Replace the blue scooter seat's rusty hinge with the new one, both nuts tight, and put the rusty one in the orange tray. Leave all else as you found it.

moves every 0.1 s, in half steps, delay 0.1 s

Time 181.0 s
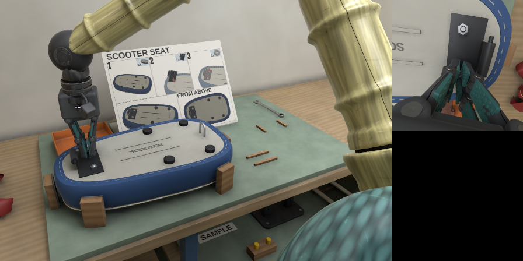C529 R430603409500600500400500493006e535486391

R500500500499600498500
R500500500499594498500e468474430
R500500500499578498500
R500500500499564498500
R500500500500560500500e477490455
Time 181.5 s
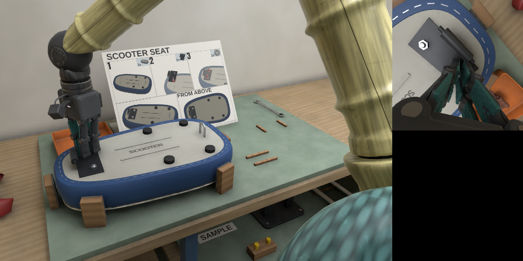C529 R430603409500600500428500570006e526480374

R500500500500560500500
R500500500500560500500
R500500500500560500500e476494453
R500500500499560498500
R500500500499560498500
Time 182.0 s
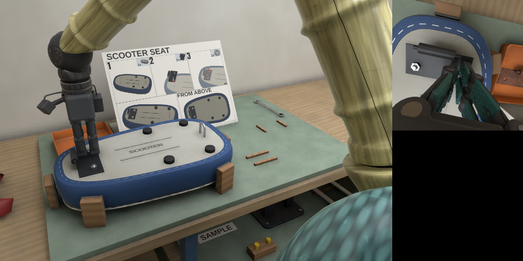C529 R430603409500600500476500597006e519478362

R500500500502560499500e473498452
R500500500502560499500
R500500500500562500500
R500500500500550500500
R500500500500526500500
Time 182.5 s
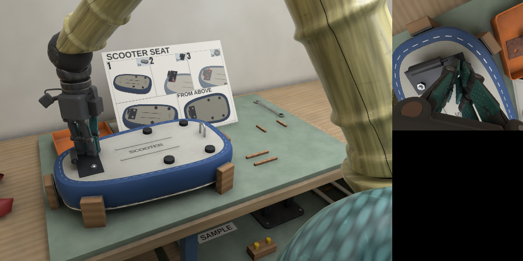C529 R430603410500600500531500595006e512479350

hold
hold
R500492500500488500510
R500486500500468500509
R503486501502432499500e539492552
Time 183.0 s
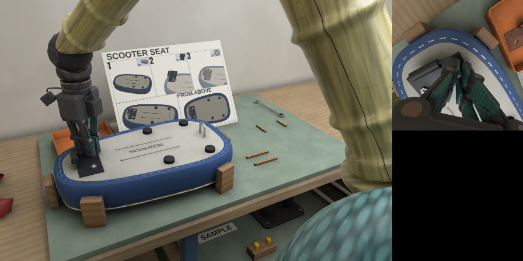C529 R430602410500600500529500596016e514478351

R504496499502400499500e553496582
R502502499501386502500
R499502498498388501500
R497506497500418500500
R497514499500452500500e515514544
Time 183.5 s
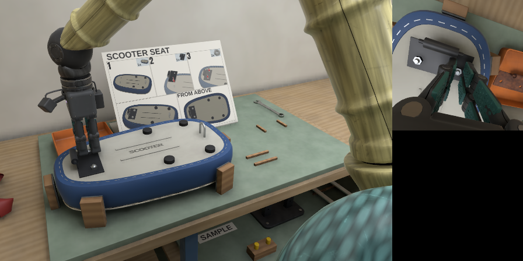C529 R431601409500600500441500581015e526479372

R499510498500478500500
hold
R499502498
hold
R500502500500500500485
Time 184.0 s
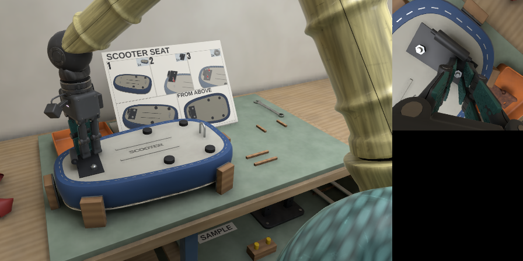C529 R430603409500600500429500571015e527480375

R500502500
hold
hold
R500502500500508500500
R500502500500544500500
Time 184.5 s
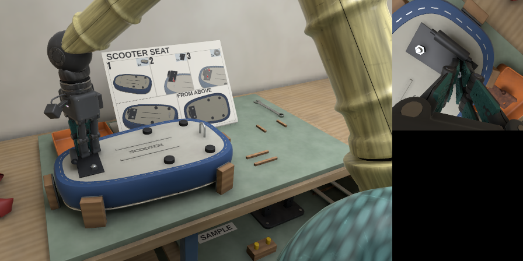C529 R430603409500600500430500571006e527480374

R500502500500582500500e467488439
R500502500499600498500
R500502500498602501500
R500502500500580500500e465498438
R500502500500554500500
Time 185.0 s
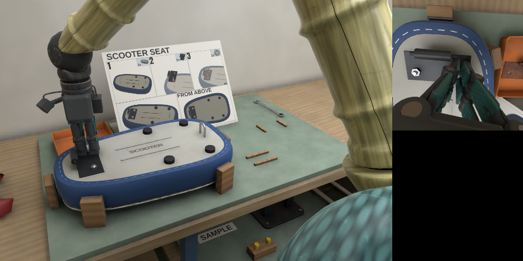C529 R430603409500600500495500600006e517478358

R500502500500544500500
R500502500500540500500
R500502500500540500500
R500502500500538500500
R500502500500526500500
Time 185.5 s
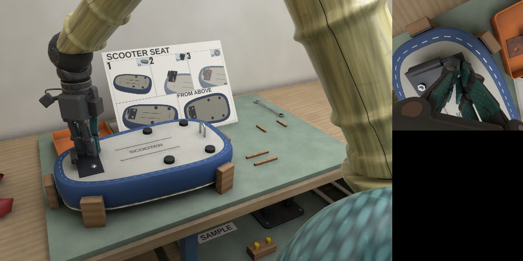C529 R430603409500600500529500596006e513478350

hold
hold
R500502500500508500510
R500502500500506500508
hold
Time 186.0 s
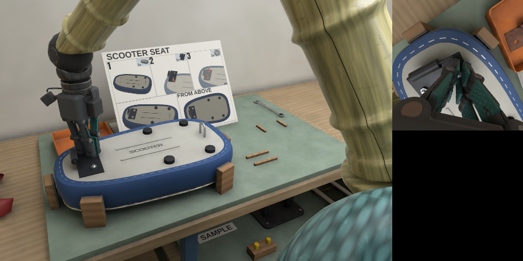C529 R430603409500600500535500594008e512479349

R501502502500506500500
hold
R500496500
R500488500e506496498
R500474500e511492496
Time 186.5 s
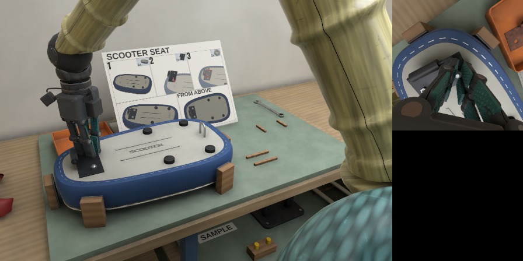C529 R430603409500600500535500594012e512479349

R503458501e515490489
R509440503502506499500e523484480
R525434511504510499500
R558444529508514499500
R589470544510514499500e532476458
